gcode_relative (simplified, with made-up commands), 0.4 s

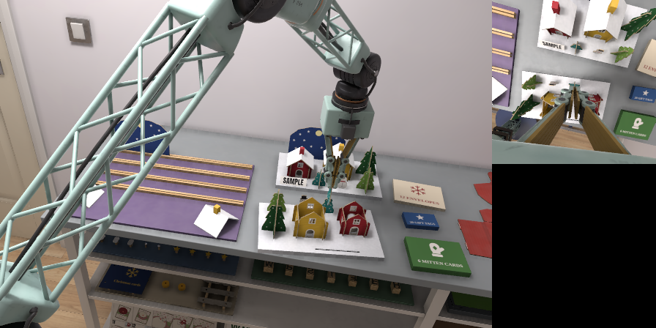R 759 -503 137, 0 0 -100, 14 -99 0, 2. Camera -255 -398 857, 81 12 -57, 18 -98 5

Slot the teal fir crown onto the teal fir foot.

G91 G1 X0.2 Y0.0 Z-20.3 A0.0 B0.0 C0.0 S0.0
